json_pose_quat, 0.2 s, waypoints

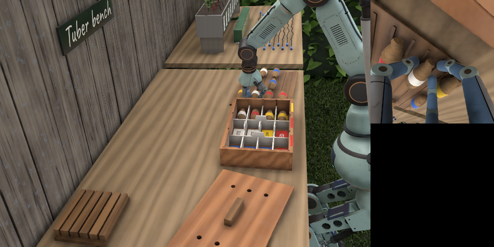R 399 -99 32, 2 -24 -97, 98 19 -3, 32, tips 0 -34 147, 15 9 147, -18 10 147. Base. Camera -30 1434 846, 38 -77 -50, -91 -40 -9
{"arm": {"position": [0.399, -0.099, 0.032], "rotation": [0.084, 0.629, 0.767, -0.089], "gripper": 0.032, "thumb": [0.000, -0.034, 0.147], "index": [0.015, 0.009, 0.147], "middle": [-0.018, 0.010, 0.147]}, "base": [0.000, 0.000, 0.000]}

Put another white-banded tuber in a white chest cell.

{"arm": {"position": [0.399, -0.099, 0.033], "gripper": 0.029, "thumb": [0.000, -0.029, 0.147], "index": [0.013, 0.007, 0.147], "middle": [-0.017, 0.009, 0.147]}}
